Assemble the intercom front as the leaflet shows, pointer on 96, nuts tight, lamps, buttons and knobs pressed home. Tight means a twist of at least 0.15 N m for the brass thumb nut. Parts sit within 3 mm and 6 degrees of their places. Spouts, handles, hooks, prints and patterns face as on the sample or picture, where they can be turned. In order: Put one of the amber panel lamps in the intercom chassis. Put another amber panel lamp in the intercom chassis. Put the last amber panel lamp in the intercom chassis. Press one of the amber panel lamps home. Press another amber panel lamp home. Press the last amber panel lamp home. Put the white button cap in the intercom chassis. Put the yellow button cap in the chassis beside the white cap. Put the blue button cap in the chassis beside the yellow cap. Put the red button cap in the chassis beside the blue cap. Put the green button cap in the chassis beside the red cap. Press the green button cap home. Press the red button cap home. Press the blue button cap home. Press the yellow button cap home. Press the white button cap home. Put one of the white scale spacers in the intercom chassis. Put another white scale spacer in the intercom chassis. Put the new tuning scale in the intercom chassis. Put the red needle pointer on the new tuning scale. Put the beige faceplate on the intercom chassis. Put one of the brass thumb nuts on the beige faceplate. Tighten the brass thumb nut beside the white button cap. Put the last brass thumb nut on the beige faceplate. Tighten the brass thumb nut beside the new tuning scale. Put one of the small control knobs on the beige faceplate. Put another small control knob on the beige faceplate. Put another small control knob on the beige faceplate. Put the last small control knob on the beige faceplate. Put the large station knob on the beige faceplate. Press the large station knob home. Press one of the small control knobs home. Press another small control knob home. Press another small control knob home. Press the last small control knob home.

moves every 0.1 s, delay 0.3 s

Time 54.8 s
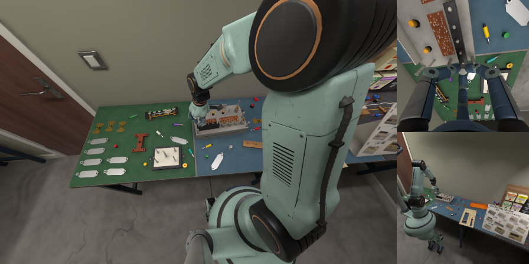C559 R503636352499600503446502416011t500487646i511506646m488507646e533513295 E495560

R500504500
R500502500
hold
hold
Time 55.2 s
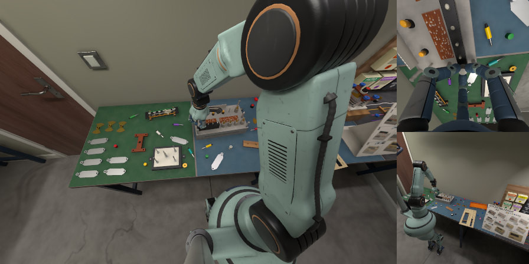C559 R503641352499600503446502416011t500487646i511506646m488507646e532515298 E495560

Rt500506497i492495496m508496496
Rt500501500i499500500m501500500
Rt500498500i502501500m498501500
Rt500496500i503502500m497502500
Rt500496500i503502500m497502500
Rt500497500
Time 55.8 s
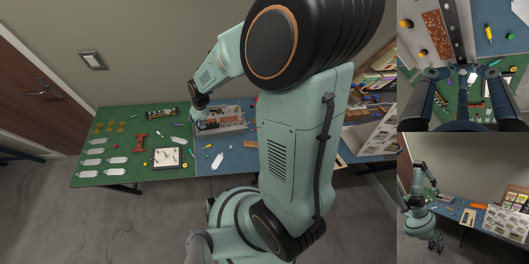C559 R503641352499600503446502416012t500486646i512507646m487507646e532515298 E495560

Rt500498500i503502500m498501500
Rt500498500
Ri502501500m499501500
Rt500498501m499501501
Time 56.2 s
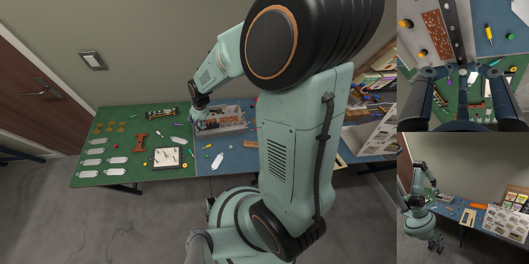C559 R503641352499600503446502416020t500482646i515509646m484509646e532515298 E495560

R500499500
R500498500
R499495499
R498489498500501500500
R492485494500506499500
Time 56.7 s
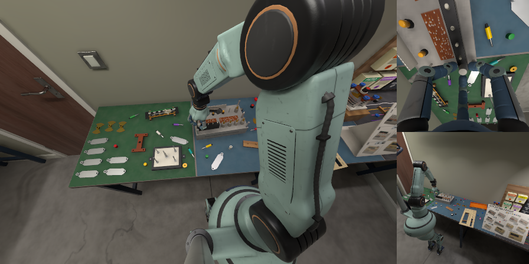C559 R503641352499600503446502416025t500479647i517510646m482510647e532515298 E495560

R482483488500513499500
R470486481499522500500t500499500i502501501m499500500
R459490474499531500500
R452494468499537500500i501501500
